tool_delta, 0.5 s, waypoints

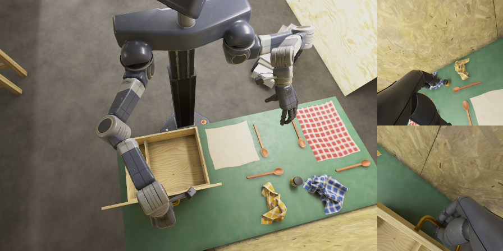R -78 798 20, -10 91 41, 21 42 -88, 0, tips 15 41 123, 21 50 125, 4 48 124, -13 51 121, -29 52 108. L 362 767 387, 0 100 0, -45 0 89, 96, tips 15 12 123, 21 -106 124, 4 -106 125, -13 -107 122, -28 -104 102. Base. Camera 2060, 0 92 39, 100 0 0

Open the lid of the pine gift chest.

R501498498500500501501t505528487i498481490m500497498r501495497l502495498 L500500500500500500500 B500500500
